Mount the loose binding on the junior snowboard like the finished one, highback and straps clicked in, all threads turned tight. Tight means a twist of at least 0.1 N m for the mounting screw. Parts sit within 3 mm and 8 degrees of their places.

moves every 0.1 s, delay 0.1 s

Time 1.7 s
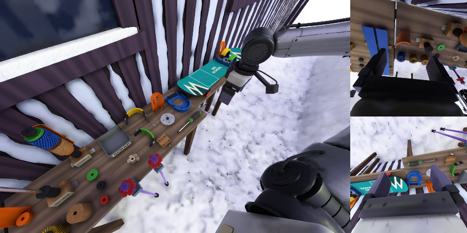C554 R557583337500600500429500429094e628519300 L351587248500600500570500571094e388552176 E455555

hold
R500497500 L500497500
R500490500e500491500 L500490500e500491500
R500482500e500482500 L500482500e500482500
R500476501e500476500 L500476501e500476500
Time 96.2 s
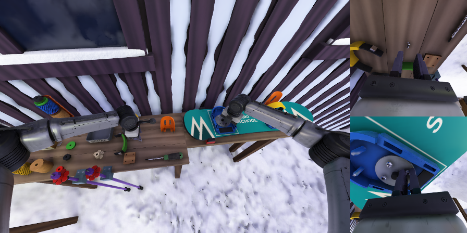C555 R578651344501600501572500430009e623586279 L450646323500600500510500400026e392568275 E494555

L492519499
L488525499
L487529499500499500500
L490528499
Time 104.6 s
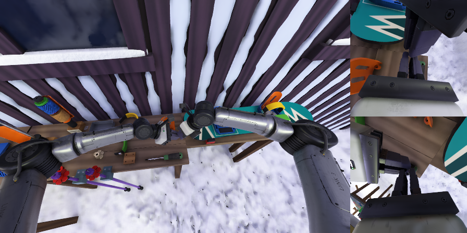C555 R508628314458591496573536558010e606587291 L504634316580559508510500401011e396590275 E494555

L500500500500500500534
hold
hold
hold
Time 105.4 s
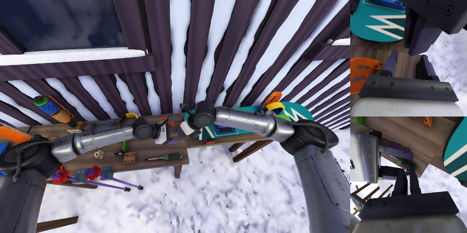C555 R509628314458591496573536557010e606587291 L504633316580559508510500401049e396589275 E494555

R534502517498512493500 L487490498
R546511523497517491500 L486485493499500505500
R549514524497518490500 L488482484498500513500
R550515525497519489500 L492485477498500519500
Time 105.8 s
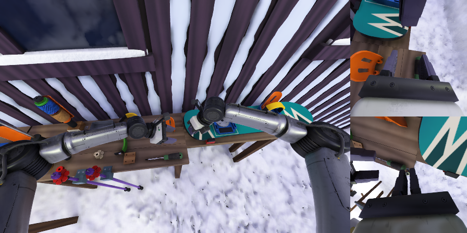C555 R521629320465594499584532545010e612585287 L499629315579561508510500401049e392586273 E494555

R550514526497519489500 L494493473497500523500
R550514525497519489500e512495492 L495503474497500524500e517462511
R551514524497519489500e510494494 L495512478497500525500e522469515
R551514524497519489500e508495495 L495523483497500525500e529479517
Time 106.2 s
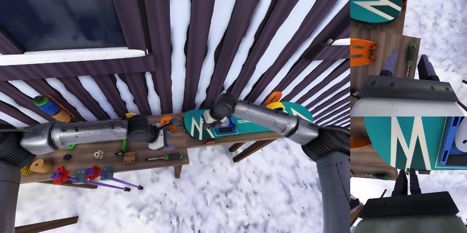C555 R545635332482598502597518516010e619584283 L496627303554584506511500401049e394569277 E494555

R550514524497519489500 L495532489497500525500
R545514522497517490500 L495539493497500525500
R537515518498513492500 L495541496497500524500
R525515512499509494500 L496538497498500520500
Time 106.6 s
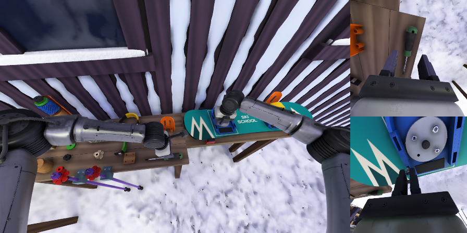C555 R564641341497600500599504490010e621583281 L494640299521598502511500401049e408564283 E494555

R511514505 L498530498499500512500
R501509501 L498520498e512507504
R498504499 L498510499
L499502501500500500500
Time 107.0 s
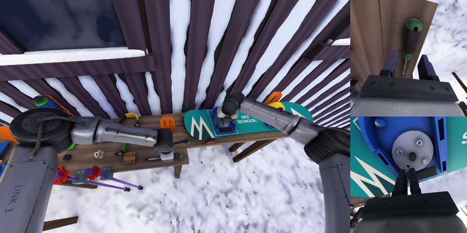C555 R569646343500600500599500484010e620584282 L493652298506600501511500401049e418568288 E494555

L501499501
L501499500
R500500500
hold
hold
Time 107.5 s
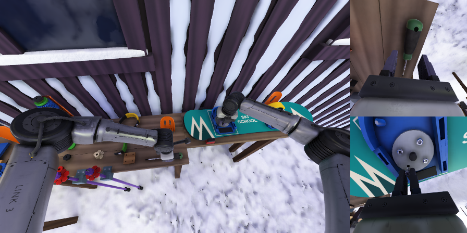C555 R569646343500600500599500485010e621585281 L493652298506600500511500401049e419567288 E494555

hold
R500502500499501501500 L500505500500501500500
R501504500498501502500 L500511499
R501505500 L500518499500501500500
R501505500 L500520499500501500500
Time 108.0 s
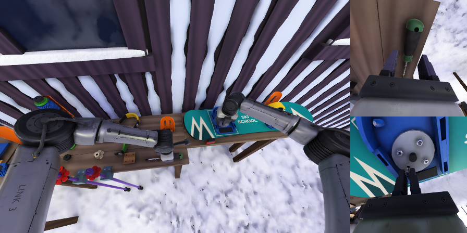C555 R569647343499600498599501484010e620585281 L493654298506600501510500401049e419569288 E494555

R500505500 L500518499
R499504500 L500514500
R499503500 L500511500
R500501501 L500507500
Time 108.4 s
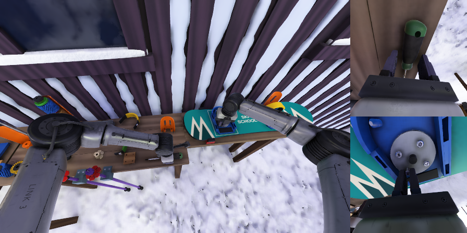C555 R569649343499600498599501484010e620586281 L493662298506600500509500400049e420574288 E494555

L500504500
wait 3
L500500500500500500460
L500500500500500500460
L500500500500500500460
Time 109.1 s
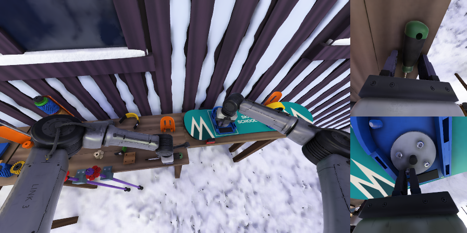C555 R569649343499600498599501484010e620586282 L493663298506600500509500400049e420576288 E494555

hold
L500500500500500500460
L500500500500500500467
hold
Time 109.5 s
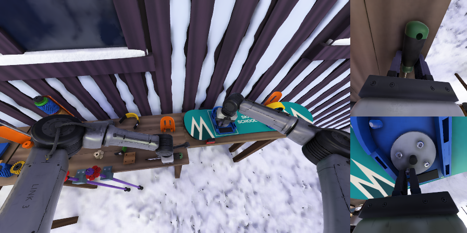C555 R569649343499600498599501484010e620586282 L493663298506600501509500400031e420576288 E494555

hold
R500501500
R500503500
R500505500
R500505500
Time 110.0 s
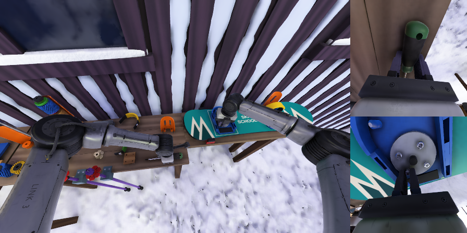C555 R569650343499600498599501484010e620586282 L493663298506600501509500400031e420576288 E494555

R501504501500497500500
R501502502500493500500
R500502501500489500500
R499503500500488500500
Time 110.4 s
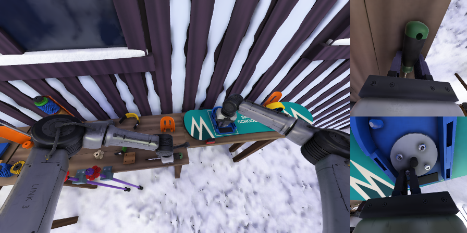C555 R569651344499600498599501490010e620587282 L493663298506600501509500400031e420576288 E494555

R499503499500487500500
R499503498500487501500
R501503497500487501500
R502503497499488500500
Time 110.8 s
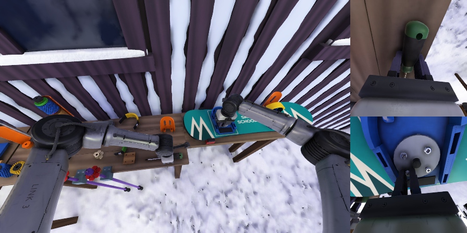C555 R569651343499600499600502508010e620587282 L493663298506600501509500400031e420576288 E494555

R503503498499488500500 L499500499
R504503499499488500500e500496501
R503503501500488500500
R502503502500487499500
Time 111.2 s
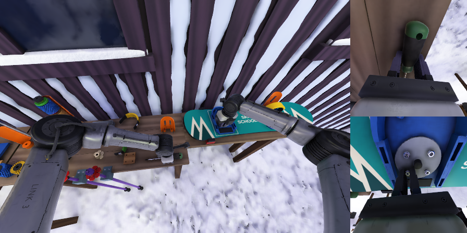C555 R570651343498600498597502525010e620586281 L493663298506600501509500400031e420576288 E494555

R500503501500498499500
R498503499500516500500
R496503498500531500500
R496503498499536500500
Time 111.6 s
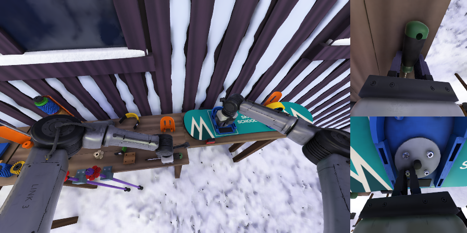C555 R570651344499600498599501517010e620586282 L493663298506600501509500400031e420576288 E494555

R497502499499529500500
R498499499499516500500
R499498499
hold
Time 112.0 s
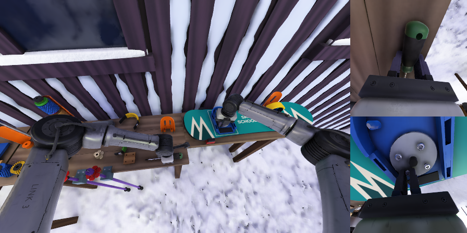C555 R569650343498600498599501484010e620587282 L493663298506600501509500400031e420576288 E494555

hold
hold
R500501500 L500496500
R500503500500499500500 L500492500
R500503502500496500500 L500485501
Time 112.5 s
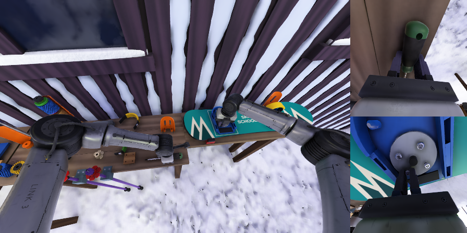C555 R569650343498600498599501484010e620587282 L493662298506600501509500400031e420575288 E494555

R500502503500494500500 L501479503500500498500
R499502502500492500500 L503472509501500494500e490483498
R498503501501492500500e499497502 L505468516501500490500
R498503500501492500500 L507464524501500485500
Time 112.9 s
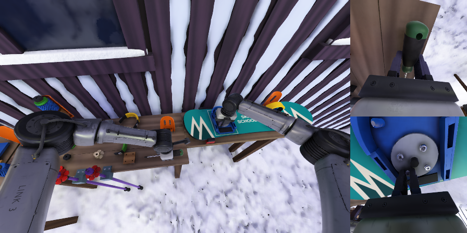C555 R569650344499600497600501493010e619587282 L494653300512599501509500400031e417570287 E494555

R498503499500492501500 L509462528502500481500
R498503498500491501500 L509461531502500479500
R499503497500491501500 L509461531502499479500
R501503496500491500500 L509461530502499479500
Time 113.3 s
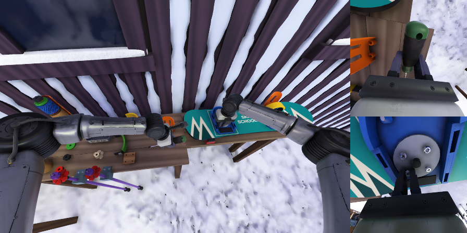C555 R569650343499600498600501502010e619586282 L497639310534594503509500400031e409568284 E494555

R502503496499492500500 L509462529503499479500e486508493
R503503497499492500500 L510463529503500479500e492509496
R504503499499492500500 L512468527502500481500
R504503501499492500500 L515484520501500487500
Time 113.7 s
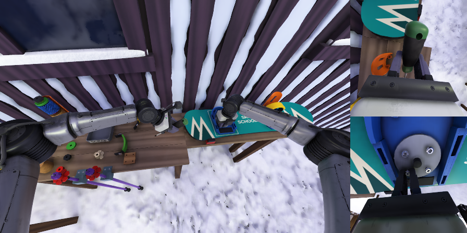C554 R570651343499600498599501514010e620586281 L501623323560580506510500401031e403571281 E494555

R504503502500492500500 L518498512501499492500
R502501503500492500500 L517509506
R502500504500492500500 L512509503
R501500505500492500500 L506505502
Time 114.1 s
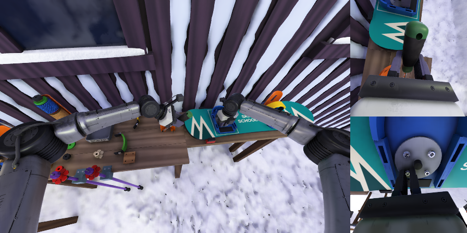C555 R571650343499600497597502525010e620585282 L508619329570571507511500401031e406576283 E494555

R500501505501494499500 L502502501
R498501503501509499500
R497501501501526500500
R496501501501535500500e500500499
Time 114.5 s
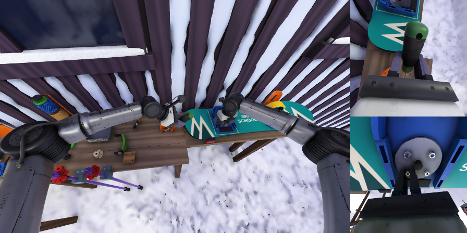C555 R570650343499600497597502523009e620585282 L509621329570571507511500401031e408577284 E494555

R496500501501534500500
R497498501500522500500
R498496501500509500500
hold
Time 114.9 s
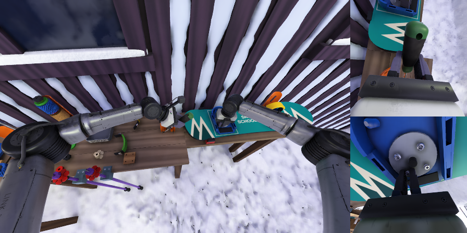C555 R570651343498600498599501485009e620586282 L509622329570571507511500401031e408577283 E494555

R499495501 L500499500
hold
hold
R499495501501500500510
R499495501501500500508
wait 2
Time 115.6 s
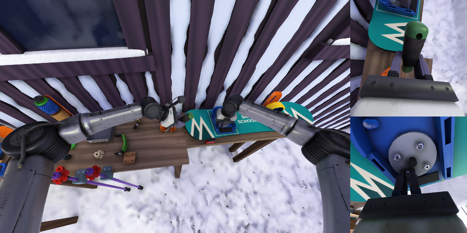C555 R570651343498600498599501484009e620587282 L509622329570571507511500401031e408577283 E494555

hold
hold
R500500500
R500495500
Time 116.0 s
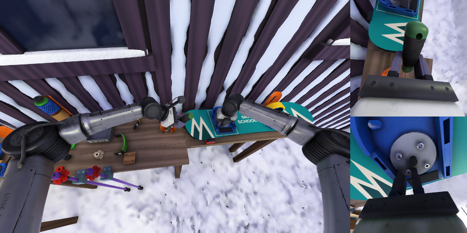C555 R569650343498600498599501484017e620586282 L509622329570571507511500401031e408577283 E494555

R500486500500500501500
R498472500500499504500
R496460499500498508500
R494450499499496511500
